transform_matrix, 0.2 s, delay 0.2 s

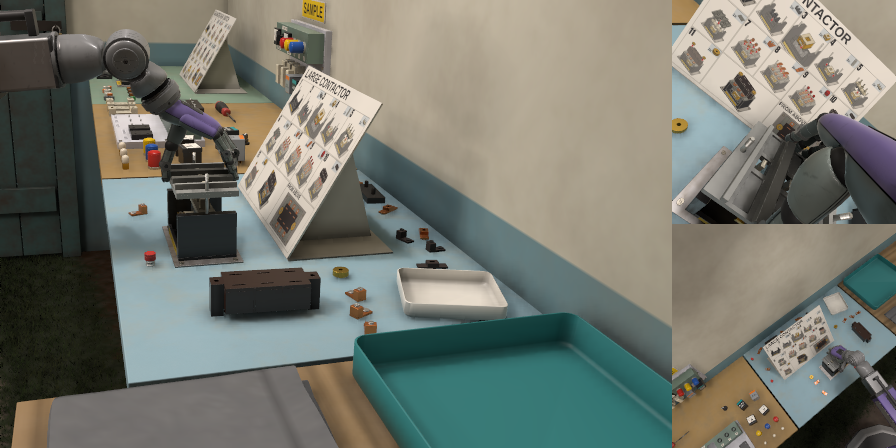R 670 213 126, 0 3 -100, 91 41 1, 93, tips 15 -8 122, 21 104 119, 4 101 123, -13 102 120, -28 97 101. Base. Camera 987 -987 479, -6 94 -34, 99 8 5
matrix: -0.414 0.910 0.001 0.670 0.910 0.414 0.029 0.213 0.026 0.013 -1.000 0.126; gripper: 0.093; thumb: 0.015 -0.008 0.122; index: 0.021 0.104 0.119; middle: 0.004 0.101 0.123; ring: -0.013 0.102 0.120; little: -0.028 0.097 0.101
base: 0.000 0.000 0.000

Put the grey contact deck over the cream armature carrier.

matrix: -0.415 0.910 0.002 0.670 0.910 0.414 0.028 0.213 0.024 0.013 -1.000 0.116; gripper: 0.080; thumb: 0.015 0.026 0.123; index: 0.021 0.096 0.122; middle: 0.005 0.087 0.124; ring: -0.013 0.099 0.121
